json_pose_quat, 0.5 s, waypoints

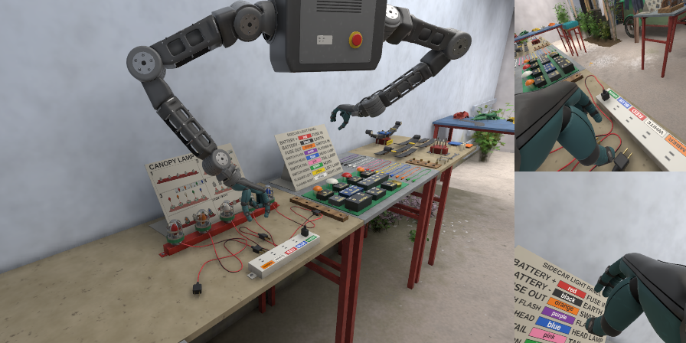R 318 -272 326, 57 10 -82, 80 15 58, 42, tips 15 18 124, 24 75 126, 6 75 125, -10 40 66. L -86 261 124, -33 -5 -94, -14 99 0, 28, tips 15 -17 124, 15 -77 126, 6 -44 74, -10 -40 66. Base. Camera -951 530 588, 90 -28 -32, -31 -95 -2
{"right": {"position": [0.318, -0.272, 0.326], "rotation": [0.195, 0.610, 0.733, 0.231], "gripper": 0.042, "thumb": [0.015, 0.018, 0.124], "index": [0.024, 0.075, 0.126], "middle": [0.006, 0.075, 0.125], "ring": [-0.010, 0.040, 0.066]}, "left": {"position": [-0.086, 0.261, 0.124], "rotation": [0.168, 0.067, -0.983, 0.014], "gripper": 0.028, "thumb": [0.015, -0.017, 0.124], "index": [0.015, -0.077, 0.126], "middle": [0.006, -0.044, 0.074], "ring": [-0.010, -0.040, 0.066]}, "base": [0.000, 0.000, 0.000]}

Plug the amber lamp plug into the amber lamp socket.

{"left": {"position": [-0.082, 0.290, 0.059], "rotation": [0.224, 0.267, -0.935, 0.060], "index": [0.015, -0.077, 0.125]}}
